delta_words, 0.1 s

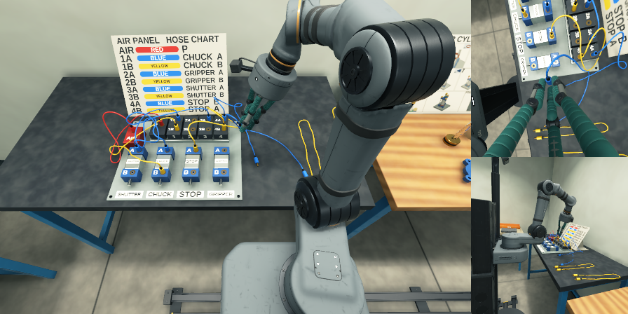R 29 489 456, -34 94 -3, -52 -16 84, 16. Base. Head 0 55. Camera 689, 0 82 57, 100 0 0

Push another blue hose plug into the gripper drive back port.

R left 40 down 17 away 18 tipnear 2 ccw 11 tipleft 13 close 16 B500500500
